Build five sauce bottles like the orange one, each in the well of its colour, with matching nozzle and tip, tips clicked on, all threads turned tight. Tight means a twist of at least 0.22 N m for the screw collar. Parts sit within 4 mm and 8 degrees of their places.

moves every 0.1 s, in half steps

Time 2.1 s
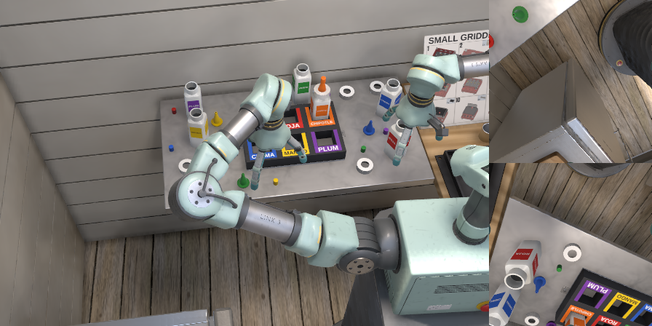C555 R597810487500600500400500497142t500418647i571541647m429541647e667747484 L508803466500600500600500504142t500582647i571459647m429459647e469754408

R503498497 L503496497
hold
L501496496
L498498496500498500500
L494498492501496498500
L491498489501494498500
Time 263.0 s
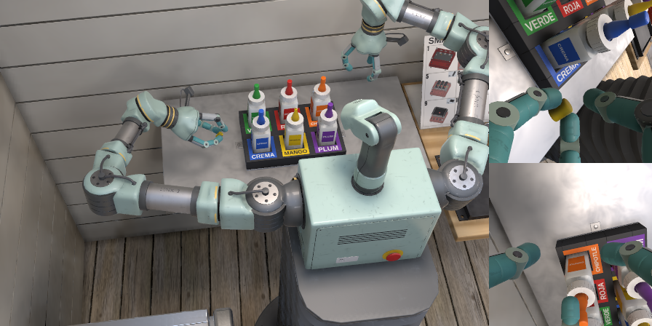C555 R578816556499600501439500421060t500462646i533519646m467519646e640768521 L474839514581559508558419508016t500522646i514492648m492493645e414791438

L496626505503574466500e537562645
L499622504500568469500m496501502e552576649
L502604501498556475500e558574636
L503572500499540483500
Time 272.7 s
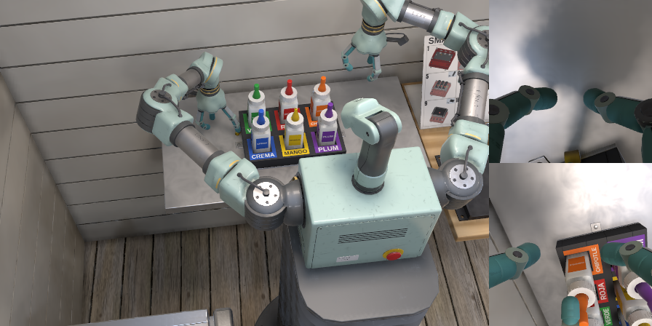C555 R578817556499600501439500421060t500462646i533519646m467519646e640768521 L467869552500600500485500599068t500522646i519489646m429459646e440785491

L504500498
hold
hold
Lm500501501
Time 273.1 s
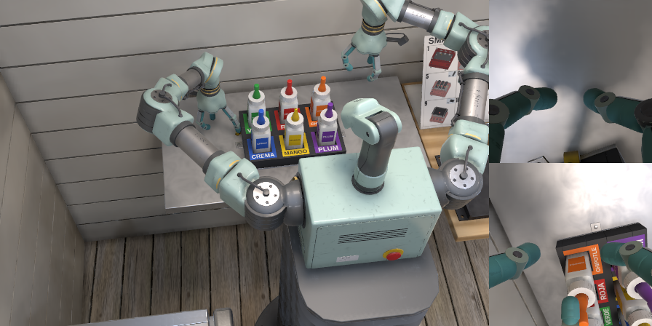C555 R578817556499600501439500421060t500462646i533519646m467519646e640768521 L468869552500600500485500599068t500522646i519489646m429458646e440785491

Lm501502501
Lm501503502
Lm501504501
hold
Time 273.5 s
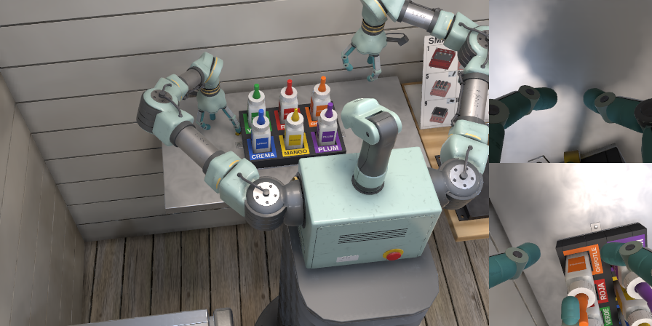C555 R578816556499600501439500421060t500462646i533519646m467519646e640768521 L468869552501600500485500599067t500522646i519489646m429460647e440785491

Lm499503500
Lm499501499
L498498499m498500499
L496498499m498498498
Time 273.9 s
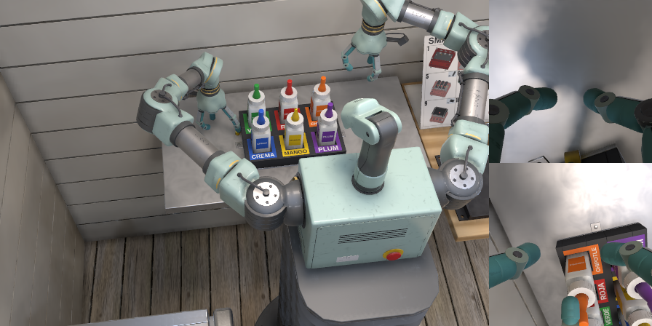C555 R578817556499600501439500421060t500462646i533519646m467519646e640768521 L467869552501600500485500599068t500522646i519489646m428460646e440785491

L487498500
L480498502m500498499
L473496504m502498501
L471494504m504500502
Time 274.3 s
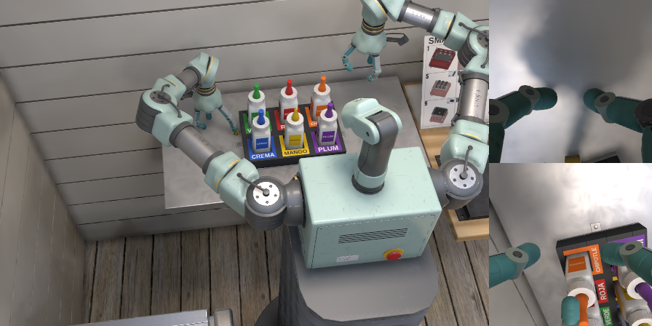C555 R578817556499600501439500421060t500462646i533519646m467519646e640768521 L464869552500600500485500599069t500522646i519489646m428457646e439785491

L471486504m502501502
L475478502m500502501
L480472502
L489472501
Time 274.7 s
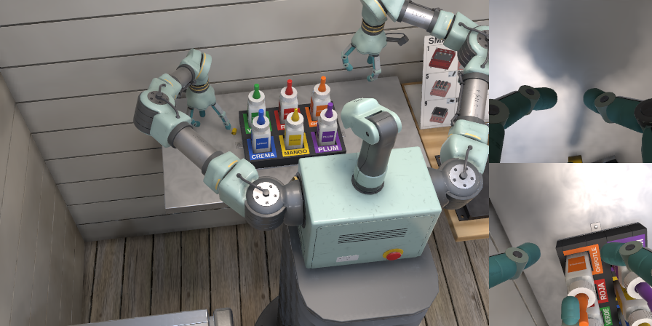C555 R578817556499600501439500421060t500462646i533519646m467519646e640768521 L459866553500600500485500599068t500522646i519489646m429459647e438784489

L494476500
hold
hold
hold
